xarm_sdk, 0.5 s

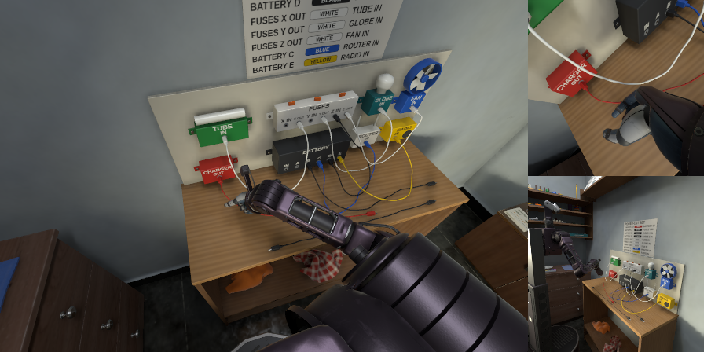R 471 -204 913, 56 62 -54, 22 -75 -63, 13, tips 12 22 105, 13 57 106, 5 36 62, -9 34 55, -18 33 49. Base. Head -37 50. Camera 111 -49 1498, 51 -38 -77, -60 -80 0
arm.set_servo_cartesian([471.3, -204.2, 913.4, -130.8, -33.6, -16.4])
arm.set_gripper_position(132)
arm.move_thumb(12.4, 21.6, 104.6)
arm.move_index(13.1, 57.2, 105.6)
arm.move_middle(5.3, 36.4, 62.0)
arm.move_ring(-8.5, 34.2, 55.1)
arm.move_little(-18.4, 33.2, 49.2)
base.move(0.0, 0.0, 0.0)
head.move(-37.1, 50.4)

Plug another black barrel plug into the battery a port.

arm.set_servo_cartesian([386.3, -220.9, 926.8, -154.8, -39.6, 25.0])
arm.set_gripper_position(131)
arm.move_thumb(12.5, 21.0, 104.5)
arm.move_index(12.4, 57.1, 105.6)
arm.move_middle(5.2, 36.4, 62.2)
arm.move_ring(-8.6, 34.5, 55.1)
arm.move_little(-17.8, 33.3, 49.8)
base.move(0.1, 0.0, 0.0)
